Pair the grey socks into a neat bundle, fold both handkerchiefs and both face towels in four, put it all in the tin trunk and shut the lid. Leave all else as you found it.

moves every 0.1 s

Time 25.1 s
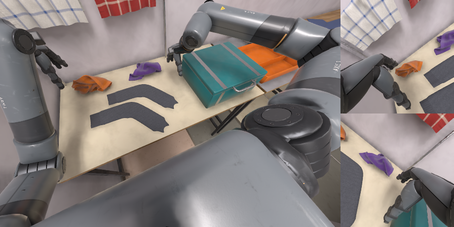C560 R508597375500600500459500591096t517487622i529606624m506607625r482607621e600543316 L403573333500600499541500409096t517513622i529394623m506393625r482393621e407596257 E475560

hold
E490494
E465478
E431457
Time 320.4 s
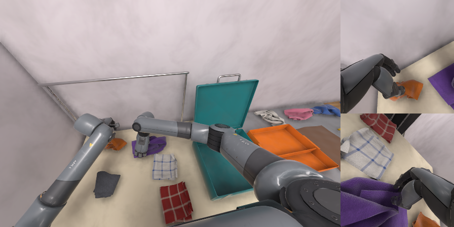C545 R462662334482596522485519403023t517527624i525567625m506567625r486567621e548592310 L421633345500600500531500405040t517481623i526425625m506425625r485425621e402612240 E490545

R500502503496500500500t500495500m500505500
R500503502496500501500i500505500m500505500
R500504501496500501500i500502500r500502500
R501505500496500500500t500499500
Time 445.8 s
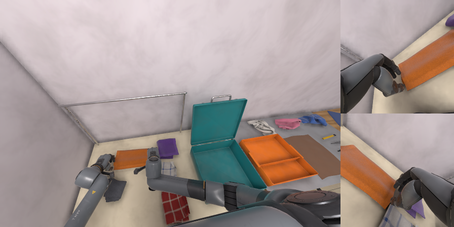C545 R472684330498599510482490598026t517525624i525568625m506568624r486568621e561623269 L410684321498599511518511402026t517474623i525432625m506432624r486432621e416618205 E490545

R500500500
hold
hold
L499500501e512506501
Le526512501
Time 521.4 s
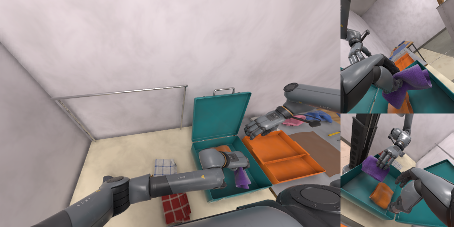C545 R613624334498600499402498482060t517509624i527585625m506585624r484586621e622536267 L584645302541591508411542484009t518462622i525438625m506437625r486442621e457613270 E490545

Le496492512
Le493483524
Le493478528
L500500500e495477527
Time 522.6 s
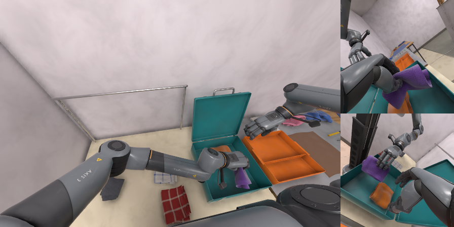C545 R613624334498600499402498482060t517509624i527585625m506585624r484586621e622536267 L584645302541591508411542484009t518462622i525438625m506437625r486442621e455591291 E490545

hold
L500499499
hold
hold
R500500500 L500500500
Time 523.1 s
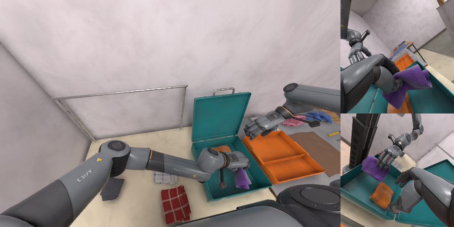C545 R613624334498600499402498482060t517509624i527585625m506585624r484586621e622536268 L584645302542591507411542484009t518462622i525438625m506437625r486442621e455591291 E490545

R500504500e500504500 L500504500e500505500
R500512500e500511500 L500512500e500513500
R499520500e500518500 L500520500e500520499
R500525500e500522501 L500525500e501524497
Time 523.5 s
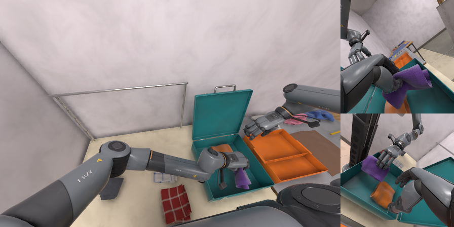C545 R613625335498600499402498482060t517509624i527585625m506585624r484586621e622535268 L584646302542591507411542484009t518462622i525438625m506437625r486442621e456591291 E490545

R500524500e500521501 L500523500e500523498
R500521500e500520500 L500521500e500521499
R499518500e500519499 L499519500e500520500
R499518499e500519499 L499518500e500520500
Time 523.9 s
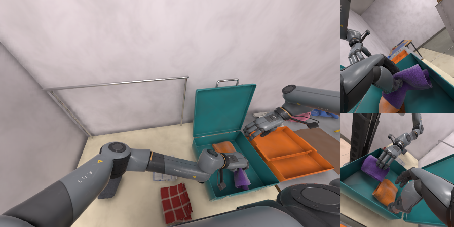C545 R613626335498600499402498482060t517509624i527585625m506585624r484586621e622536268 L584647302542591507411542484009t518462622i525438625m506437625r486442621e456591290 E490545

R500518499e500519499 L500518500e500520501
R500514500e500518498 L500514500e499516504
R500507500 Le499509503
hold
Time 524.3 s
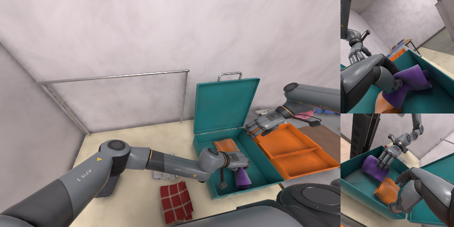C545 R613624334498600499402498482060t517509624i527585625m506585624r484586621e622536267 L584644302542591507411542484009t518462622i525438625m506437625r486442621e455591291 E490545

hold
hold
hold
hold
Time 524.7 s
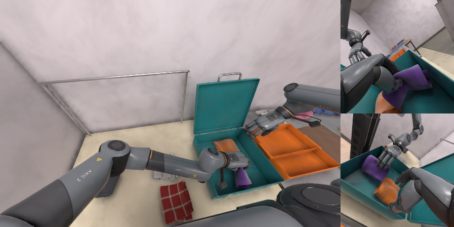C545 R614624334498600499402498482060t517509624i527585625m506585624r484586621e622536268 L584645302542591507411542484009t518462622i525438625m506437625r486442621e455591291 E490545

hold
hold
L500505500
L502511501
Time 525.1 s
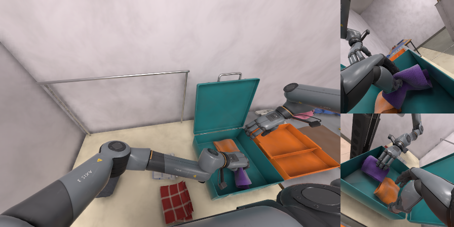C545 R614624334498600499402498482060t517509624i527585625m506585624r484586621e622536268 L584646302542591507411542484009t518462622i525438625m506437625r486442621e456592291 E490545

L502513502
L501512502501499500500
L497509500501499501500
L492505498500500502500
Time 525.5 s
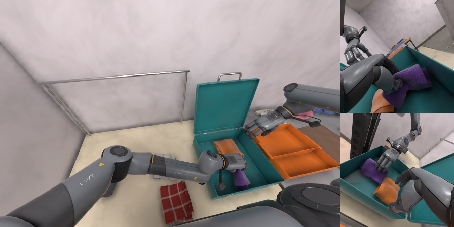C545 R613624334498600499402498482060t517509624i527585625m506585624r484586621e622536268 L583651302540591508410541483009t518462622i525438625m506437625r486442621e456595288 E490545

L488504499499500502500
L488504499499500502500
L488505499500500502500
L489504498500500503500
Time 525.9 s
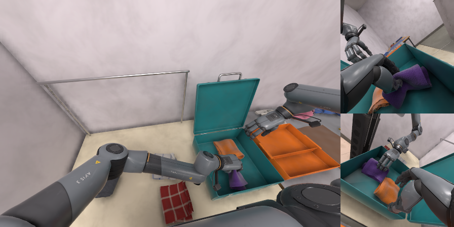C545 R614624334498600499402498482060t517509624i527585625m506585624r484586621e622536268 L578653302538592507409538483009t518463622i525438625m506437625r486442621e453594290 E490545

L490505498499500504500
L492504498499500506500
L492505498499500507500
L492505498498501507500
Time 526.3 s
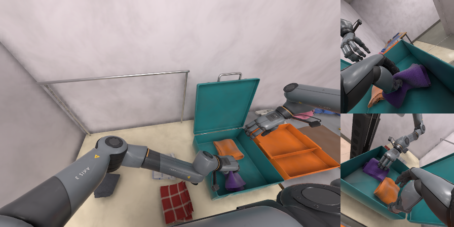C545 R614624334498600499402498482060t517509624i527585625m506585624r484586621e622536268 L575655301531595506407531483009t518463622i525438625m506437625r486442621e453588293 E490545

L491505498498500507500
L492504498499500507500
L495503499t501485495
hold
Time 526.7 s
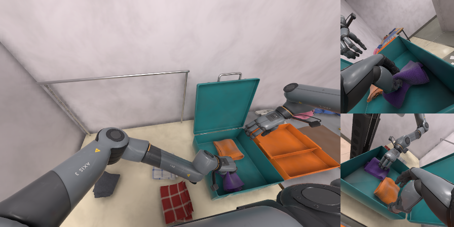C545 R614624334498600499402498482060t517509624i527585625m506585624r484586621e622536268 L571657301522597504404523482009t518463623i525438624m506438625r486442621e454582297 E490545

hold
Lr500502500
hold
L499500500500500501500
L499502500499500504500
L498505500498500508500
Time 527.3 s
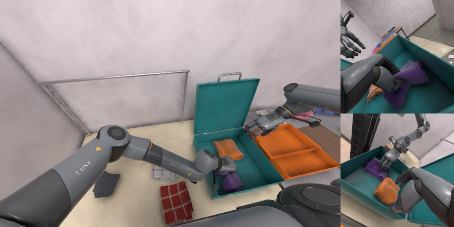C545 R614624334498600499402498482060t517509624i527585625m506585624r484586621e622536268 L571657301520598504404520482009t518463623i525438624m506438625r487443621e456579298 E490545

L498507500498500510500e519477505
L498507500498500511500e519479503
L498508500498500510500e519483501
L498508500499500509500t501486495i499509497e519485499
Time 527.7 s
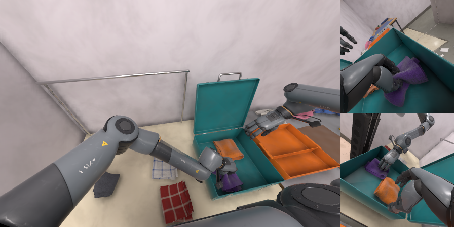C545 R614624334498600499402498482060t517509624i527585625m506585624r484586621e622536268 L570660301505600501402505482009t517464623i525439624m506438624r487443621e464570299 E490545

L498506500500500506500t501489496i499507498m500504498e512490499
L498505500500500503500t501490497i500506499m500504499e505497499
Lt500493498i500504499m500502499r500499500
Lt499500499i500499500m500499500r500495500
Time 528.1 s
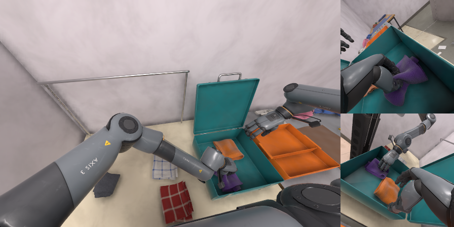C545 R614624335498600499402498482060t517509624i527585625m506585624r484586621e622536268 L570661301500600500402500482010t518465623i525439624m506438624r486442621e467568299 E490545

Lt499505500i500496500m500498500r499493500
Lt499505500m500498500r499494500
Lt500504500i500497501r500496500
Lt500504500i500494501m500497500r500496500
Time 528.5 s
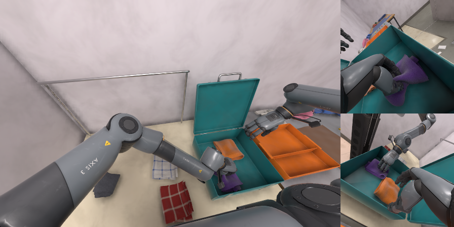C545 R614624334498600499402498482060t517509624i527585625m506585624r484586621e622536268 L569661301500600500402500482019t517472623i525437624m506436624r486435621e467568299 E490545

Lt500507500i501491501m500493501r500495500
Li501490501m500493501
L500502500t500505500i501492501m500494501
Lt500505500i501492501m500495500r500497500
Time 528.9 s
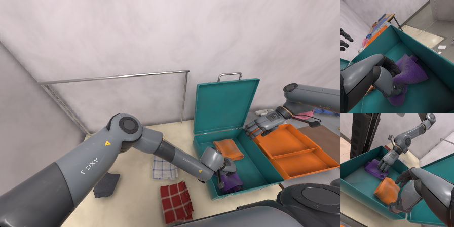C545 R614624334498600499402498482060t517509624i527585625m506585624r484586621e622536268 L569661301500600500402500482033t517478623i526429625m506429625r485431621e467568299 E490545

Lt500502500m500495500r500497500
Lt500502500i501493500m500494500r500496500
Lt500502500i501494500m500495500r500496500
Lt500503500i501494500m500494500r500496500
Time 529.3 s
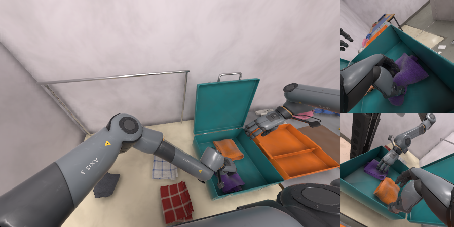C545 R614624334498600499402498482060t517509624i527585625m506585624r484586621e622536268 L569661301500600500402500482042t517481623i526421625m506422624r485426621e467568299 E490545

Lt500504500i501495500m500495500r500496500
Lt500504500i501495499m500495500r500496500
Lt500505500i501495499m500495500r500496500
Lt500505500i500495500m500495500r500496500
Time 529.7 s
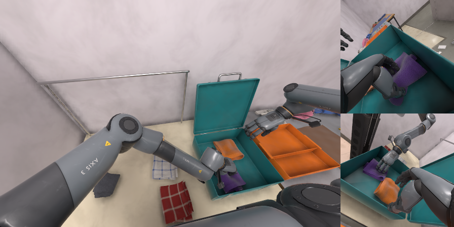C545 R614624334498600499402498482060t517509624i527585625m506585624r484586621e622536268 L569661301500600500402500482053t517485623i527416624m506417624r485421621e467568299 E490545

Lt500505500i500495500m500494500r500495500
Lm500496500
Li500499500
Lt500504500i500498500m500497500r500497500
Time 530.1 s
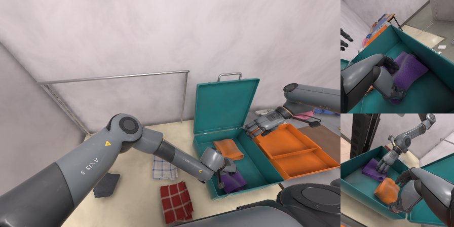C545 R614624334498600499402498482060t517509624i527585625m506585624r484586621e622536268 L569661301500600500402500482061t516489623i527412624m506412624r484417621e467568299 E490545

Li500499500
Lm500498500
Li500501500m500500501
Li500502500m500501500
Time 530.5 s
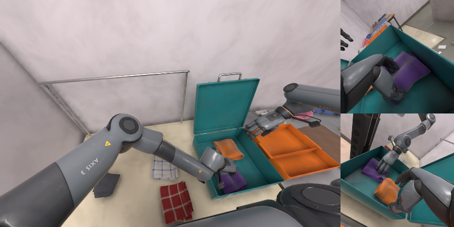C545 R614624334498600499402498482060t517509624i527585625m506585624r484586621e622536268 L569661301500600500402500482065t516492623i527411624m506411625r484415621e467568299 E490545

Li500503500m500501500
Li500503501m500501500
Lm500502500
hold
Li500501500m500502500
hold
hold
hold
hold
Lm500501500
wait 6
Li500500499
hold
hold
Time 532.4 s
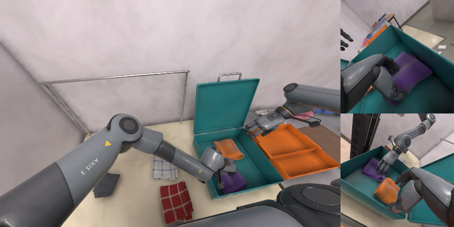C545 R614624334498600499402498482060t517509624i527585625m506585624r484586621e622536268 L569661301500600500402500482062t516493623i527414624m506414624r484415621e467568299 E490545

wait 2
Li500500501m500501501
R500497500 L500497500
R500491500e500491500 L500491500e500491500
R499482500e500482500 L499483500e500483500
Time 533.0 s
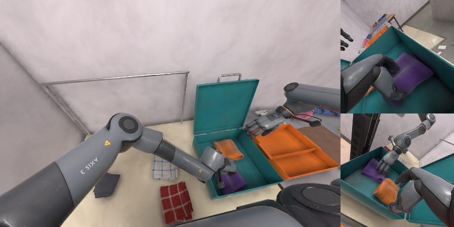C545 R614624334498600499402498482060t517509624i527585625m506585624r484586621e622537267 L569661301500600500402500482062t516493623i527414625m506415625r484415621e467569299 E490545

R499475500e500476499 L499476499m500499499e500477500
R499472499e500475499 L500473499e499474501
R500475500e500476499 L500474500e500476501
R500477500e500478500 L500477500e500477500
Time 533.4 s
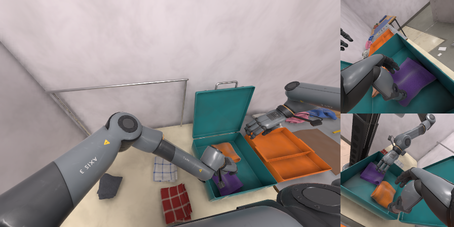C545 R613623335498600500402498482060t517509624i527585625m506585624r484586621e622536267 L569660301500600500402500482062t516493623i527414625m506414624r484415621e467568299 E490545

R500479500e500478500 L500479500e500478500
R500481500e500480501 L500481500e501480499
R500488500e500484502 L500488499e501486498
hold
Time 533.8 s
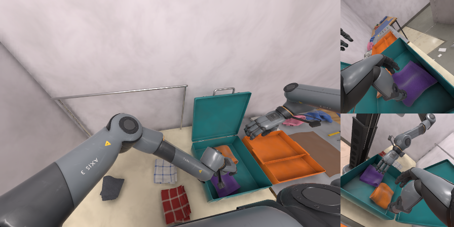C545 R614624334498600499402498482060t517509624i527585625m506585624r484586621e622536268 L569661301500600500402500482062t516493623i527414625m506414624r484415621e467568299 E490545

hold
R500500500
hold
hold
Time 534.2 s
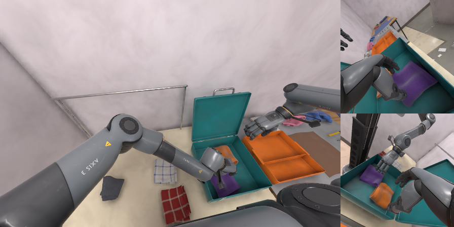C545 R614624334498600499402498482060t517509624i527585625m506585624r484586621e622536268 L569662301500600500402500482062t516493623i527414625m506414624r484415621e467568298 E490545

L497483503e491495504
L495468505e483491507
L494462506e483485508
R498500500 L492464507t500501500i500499500m500499500r500498500
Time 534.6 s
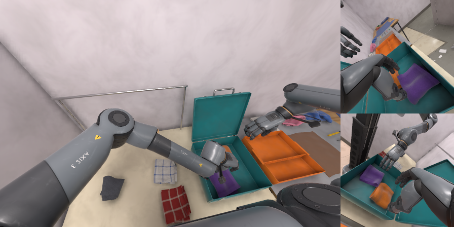C545 R614624334498600499402498482060t517509624i527585625m506585624r484586621e622536268 L567649303500600500402500482062t516493623i527414625m506414624r484414621e462565301 E490545

R497501499 L480476508500498500500
R495503499 L467489508500496500500i500499500m500499500
R493504499 L459496509499496500500i500499500
R491504499 L457497510499496500500t500502500i500499500m500499500r500499500
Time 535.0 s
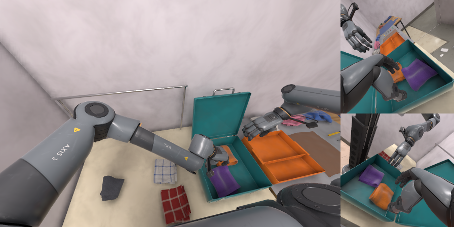C545 R612626334498600499402498482060t517509624i527585625m506585624r484586621e622536268 L556644306500600500403500478064t516493623i527413625m506413624r484413621e448561304 E490545

R492504499 L458497509500495500500i500499500
R493504498 L460497508500495500500i500498500m500498500r500498500
R494504498 L460497509500496501500t501501500e465490496
R493504499 L460497509499496501500t501502500i500498500m500498500r500498500e465488494
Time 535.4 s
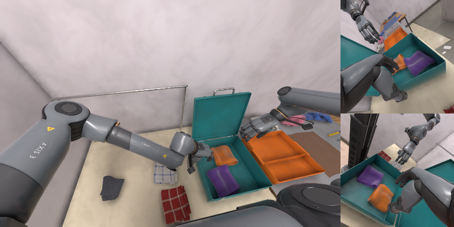C545 R608628334498600499402498482060t517509624i527585625m506585624r484586621e622536268 L536643311500600500405500470068t517495623i527411625m506411624r484411621e431559302 E490545

R493505499 L460497509499495500500e466490492
R493504499 L462498508500496500500t500501500e467493490
R495502499 L476498505500498500500
L492499502
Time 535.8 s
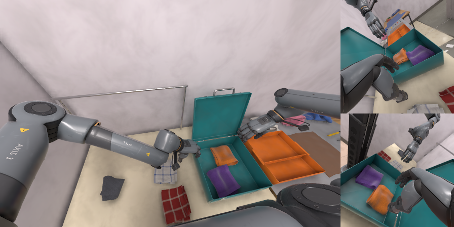C545 R606629333498600499402498482060t517509624i527585625m506585624r484586621e623536268 L524642313501600500406501466070t517496623i527410625m506410624r484410621e419556299 E490545

L500500500
L502500500500500501500
hold
hold
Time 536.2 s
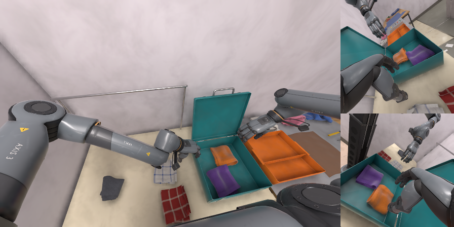C545 R606629333498600499402498482060t517509624i527585625m506585624r484586621e622536268 L523642313500600500406500466070t517496623i527410625m506410624r484410621e418556299 E490545

Le494515496
L499500500e487532490
Le486541486
Le490543484
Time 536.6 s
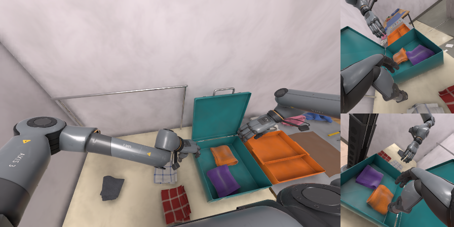C545 R606629333498600499402498482060t517509624i527585625m506585624r484586621e622536268 L523642313500600500406500466070t517496623i527410625m506410624r484410621e415567295 E490545

L499500500e492545481
Le496545479
Le500546476
L500500501e504545474
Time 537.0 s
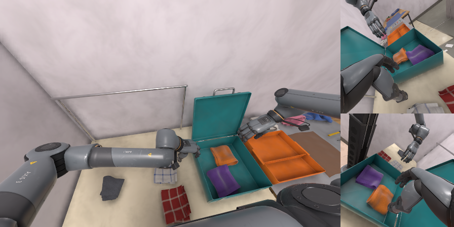C545 R606629333498600499402498482060t517509624i527585625m506585624r484586621e622536268 L523641313500600499406500466070t517496623i527410625m506410624r484410621e412586286 E490545

Le508545472
L499500500e512544470
Le517542468
L500500500e522539466
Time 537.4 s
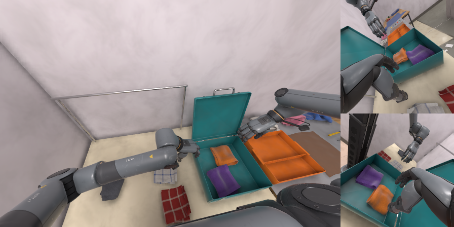C545 R606629333498600499402498482060t517509624i527585625m506585624r484586621e622536268 L523641313501600499406500466070t517496623i527410625m506410624r484410621e417604273 E490545

L500501500e526536465
L499501500501499501500e530532465
Le534529464
L500500500e538525464
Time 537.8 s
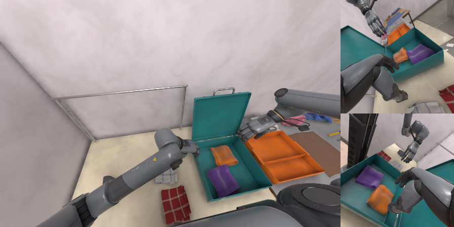C545 R606629333498600499402498482060t517509624i527585625m506585624r484586621e622536268 L523642313500600500406500465070t517496623i527410625m506410624r484410621e430619258 E490545

L500500500500500500500e530516474
L500500500e514506489
hold
hold
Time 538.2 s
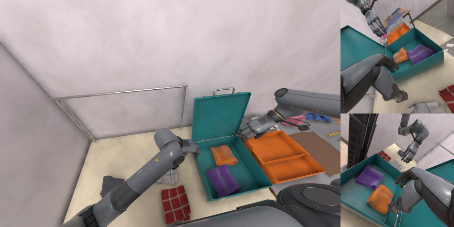C545 R606629333498600499402498482060t517509624i527585625m506585624r484586621e622536268 L523641313500600500406500465070t517496623i527410625m506410624r484410621e438623251 E490545

hold
R496506500t500501500i500499500m500499500r500498500 L485501502499495501500t500501500i500499500m500499500r500499500e483497502
R493512500t500503500r500497500 L471502505499490502500t500502500m500498500e474496498
R490515501t500501500m500498500r500498500 L464503508499488502500i500499500r500499500e477498491
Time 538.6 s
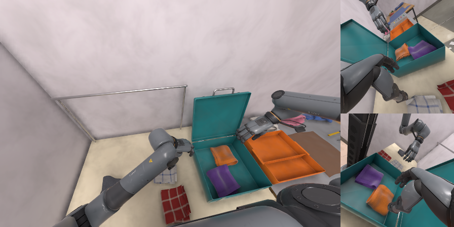C545 R604632334498600499402498482057t517511624i527584625m506585624r484584621e622537269 L515642315499600499410498457072t517497623i528409625m506409624r483409621e432622251 E490545

R489515501t500503500i500498500r500498500 L464504508499488501500i500499500r500498500
R490515501t500508500i500495500m500497500 L465504507499489501500t500501500i500499500
R491515500t500499500i500500499m500499500r500498500 L466503507499489502500t500502500i500498500m500499500
R491515500t500503500i500498500m500497500 L466503507498489502500
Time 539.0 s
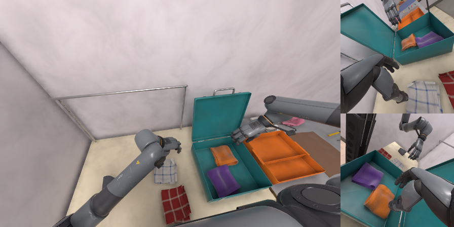C545 R601638334498600499402498482050t517515624i527581625m506582625r484582621e622541271 L502644318497600497417496444074t517499623i528408625m506408624r483408621e425622245 E490545

R490515501t500499500r500498500 L465504507498488502500i500498500m500498500r500499500
R490514501t500503499i500497500m500499500 L464503507499488502500
R490514501501500499500t500501500m500498500r500498500 L465503507499488502500t500501500m500498500r500498500
R491514501t500502500m500499500 L465503507499489502500
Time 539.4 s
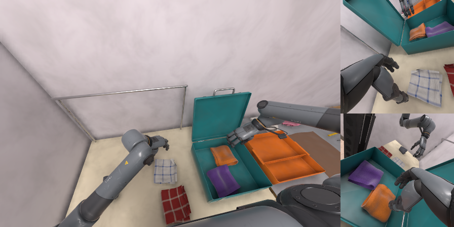C545 R596645334499600500402499482048t517516624i526579625m506580625r484580621e622544273 L485645321496600494430493429077t517500623i528407625m506406624r483406621e420622240 E490545

R491514501t500506500i500496500m500497500r500498500 L466503507499489502500t500502500i500499500
R491515500t500501500i500499500m500499500 L466503507499489502500
R491515500t500504500i500497500m500498500r500498500 L465504506498488502500
R493517500t500498500i500500501 L463504501498488502500
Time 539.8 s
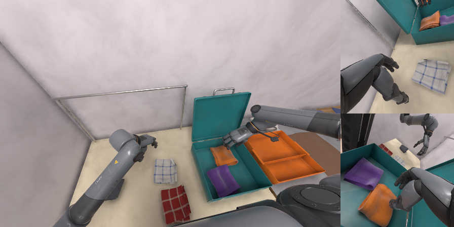C545 R592652335499600500402499482042t517519624i526576625m506578625r485578621e622548275 L470647324495599491444489418080t517502623i528406625m506405624r483406621e416621235 E490545

R497518501i500499500 L463504496499487501500
R498519500 L462504493499487501500
R498518501m500499500r500499500 L462504493498487501500
R498519501 L462504493498488501500e496498480
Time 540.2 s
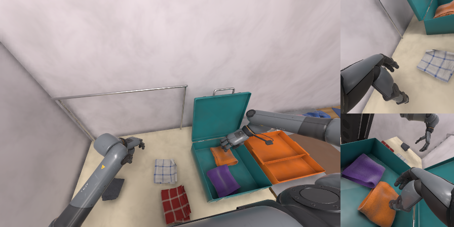C545 R591660335499600500402499482043t517517624i526576625m506577625r485577621e621554278 L454649321496599488461487409080t517502623i528406625m506405624r483406621e413620227 E490545

R498519501t500501500 L462504493499488501500e498499480
R497519500 L462504493499487501500e497498482
R498519500r500499500 L462503493498487501500
R498519500m500499500 L462503493498487501500
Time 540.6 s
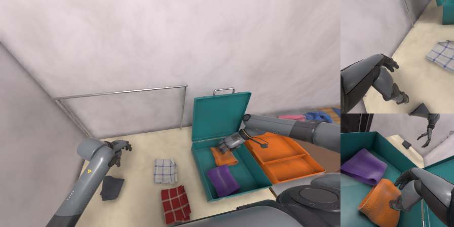C545 R590668335499600500402499482042t517518624i526576625m506576625r485576621e620560280 L437650318497599485479485403080t517502623i528406625m506405624r483406621e411618219 E490545

R498519501m500500501 L462504494498487501500
R498519501t500504500i500498500m500499500 L462505494499488500500
R498518501t500501500i500499500 L462504493499488501500
R499514500 L467502492499491501500
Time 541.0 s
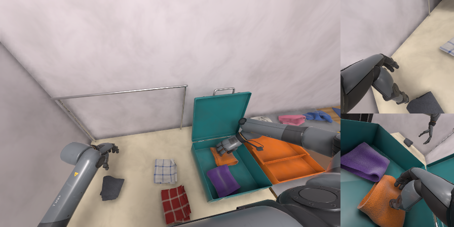C545 R589676335499600500402499482039t517520624i526575625m506575625r485576621e618566282 L421652315500598483497483402080t517502623i528406625m506405624r483406621e410617213 E490545

R499510500 L471502491499494500500
R500508500 L473501491499495500500
R500508500e496503506 L474501491499495500500
R500509500e496504505 L475501492499495501500
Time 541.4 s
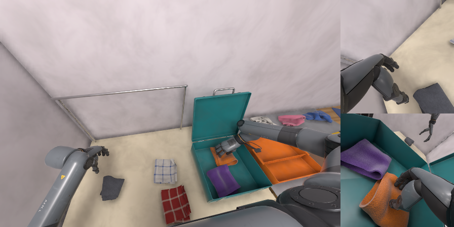C545 R589680335499600500402499482040t517519624i526575625m506575624r485576621e617569283 L411652312501598482503482402080t517502623i528406625m506405624r483406621e409615209 E490545

R501508501 L475501492499496501500
R504505500 L475501492499496500500
R508503501 L475501492499495500500
R510502501500500500500t499499500 L476501492499495500500
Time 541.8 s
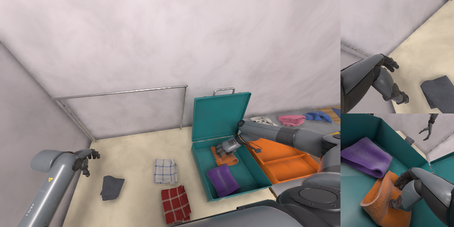C545 R591682336499600500402499482039t517519624i526575625m506575624r485576621e616570284 L399653308503598480511480403080t517502623i528406625m506405624r483406621e408613206 E490545

R510502502 L479500493499496500500
L487500496
R503502500t500498500
L500500500
hold
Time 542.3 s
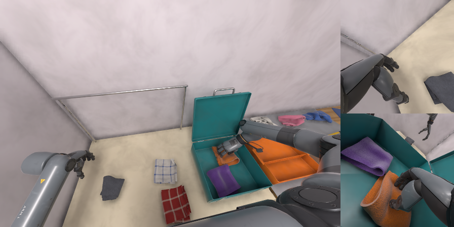C545 R593682336498600500402498482040t517519623i526575625m506575624r485576621e616571284 L394653306503598480514479403080t517502623i528406625m506405624r483406621e407612205 E490545

Rm500500501
hold
hold
L501500501
Ri500500501
L501500501500499500500
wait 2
